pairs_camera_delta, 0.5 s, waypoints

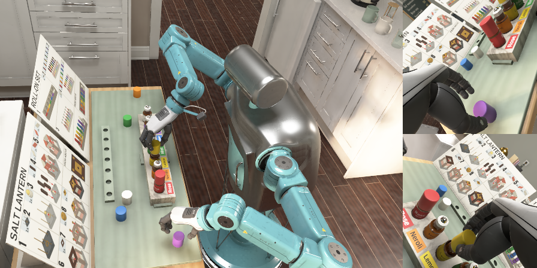R -149 35 1189, -19 74 65, -82 25 -52, 24, tips 16 26 124, 21 65 125, 4 66 125. L -62 280 1047, -20 69 69, 93 35 -8, 49, tips 15 -15 124, 21 -79 126, 4 -79 125. Base. Camera 996, 13 -72 -68

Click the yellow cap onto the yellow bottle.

R: position x=-4 y=+20 z=+19 grip=-15 thumb thumb_x=+1 thumb_y=+21 thumb_z=-7 index index_x=+0 index_y=-13 index_z=-4 middle middle_x=+0 middle_y=-10 middle_z=-3 | L: thumb thumb_x=+0 thumb_y=+0 thumb_z=+0 index index_x=+0 index_y=+0 index_z=+0 middle middle_x=+0 middle_y=+0 middle_z=+0 | base forward=+0 left=+0 turn_left=+0.0
